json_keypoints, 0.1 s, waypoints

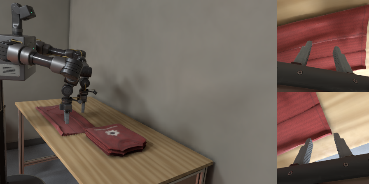R 385 -189 100, 0 0 -100, 22 -97 0, 50. L 491 1 116, 0 0 -100, -4 -100 0, 50. Base. Camera 467 -1733 665, 24 95 -22, 97 -22 10
{"right": {"points": [385.5, -189.4, 220.3, 377.4, -155.3, 100.3, 393.1, -223.3, 100.2]}, "left": {"points": [491.4, 0.8, 236.5, 489.6, -33.7, 116.4, 492.6, 35.9, 116.6]}, "base": [0.0, 0.0, 0.000]}

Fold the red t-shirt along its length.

{"right": {"points": [394.5, -171.2, 220.3, 386.0, -137.1, 100.3, 403.1, -204.7, 100.2]}, "left": {"points": [492.2, 4.8, 236.5, 490.5, -29.8, 116.4, 493.5, 39.8, 116.6]}, "base": [0.0, 0.0, -0.037]}
